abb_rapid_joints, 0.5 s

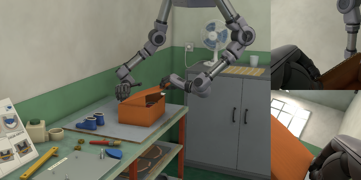R joints 8 7 43 102 -74 -115, 350 -74 104, 12 73 -68, 42 58 70, 0, tips 15 41 124, 21 51 125, 5 50 125, -11 51 122, -29 52 109. L joints -41 6 90 134 -60 -141, 169 60 202, 60 -59 -54, -42 34 -84, 0, tips 16 -39 124, 21 -53 125, 5 -53 125, -11 -52 121, -29 -50 110. Torso joints 758. Base. Camera 719 1814 686, -21 -94 -26, -97 22 -1
T_ROB_R: MoveAbsJ [7.6,6.5,43.1,102.1,-74.5,-114.6], vmax, fine, tool0;
T_ROB_R: g_MoveTo 0.0;
T_ROB_R: Set_thumb [14.6,41.3,123.8];
T_ROB_R: Set_index [20.8,51.2,125.3];
T_ROB_R: Set_middle [5.0,50.1,125.1];
T_ROB_R: Set_ring [-11.1,51.0,121.9];
T_ROB_R: Set_little [-29.1,51.9,109.2];
T_ROB_L: MoveAbsJ [-41.0,5.8,89.9,134.0,-60.0,-141.2], vmax, fine, tool0;
T_ROB_L: g_MoveTo 0.0;
T_ROB_L: Set_thumb [15.5,-39.1,124.0];
T_ROB_L: Set_index [20.9,-52.7,124.5];
T_ROB_L: Set_middle [5.0,-52.8,125.0];
T_ROB_L: Set_ring [-11.2,-51.7,121.4];
T_ROB_L: Set_little [-28.7,-50.3,109.7];
Set_torso [758.3];
Set_base [0.0,0.0,0.0];

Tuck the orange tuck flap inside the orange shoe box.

T_ROB_R: MoveAbsJ [7.3,6.4,43.2,101.8,-74.7,-114.5], vmax, fine, tool0;
T_ROB_R: Set_thumb [15.5,45.3,123.0];
T_ROB_R: Set_index [20.8,49.4,124.7];
T_ROB_R: Set_middle [5.0,48.9,124.5];
T_ROB_R: Set_ring [-11.5,50.9,121.9];
T_ROB_R: Set_little [-29.0,52.3,109.2];
T_ROB_L: MoveAbsJ [-36.7,4.2,80.4,144.4,-75.3,-151.5], vmax, fine, tool0;
T_ROB_L: g_MoveTo 0.3;
T_ROB_L: Set_thumb [18.0,-55.2,117.9];
T_ROB_L: Set_index [20.9,-48.6,123.1];
T_ROB_L: Set_middle [5.0,-49.8,124.0];
T_ROB_L: Set_ring [-11.2,-48.9,120.9];
T_ROB_L: Set_little [-28.3,-50.2,109.7];
Set_base [0.0,0.1,0.0];
